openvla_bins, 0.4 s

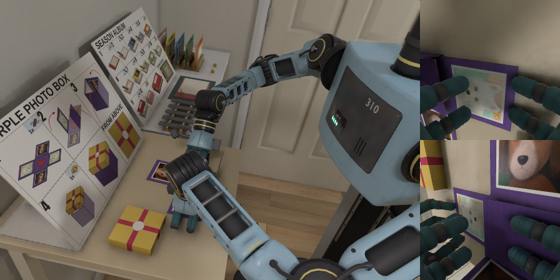R -48 108 837, -23 97 -9, 9 11 99, 38, tips 19 -28 112, 19 27 112, -19 27 112, -19 -27 112. L -48 174 779, -2 51 86, -24 83 -50, 38, tips 19 27 112, 19 -27 112, -19 -28 112, -19 27 112. Base. Camera 623, 10 -79 -61

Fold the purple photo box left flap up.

128 128 128 128 128 128 93 128 128 128 128 129 128 128 128 129 128 128 128 132 106 116 153 134 124 88 128 128 128 128 129 128 128 130 128 128 128 129 128 128 128
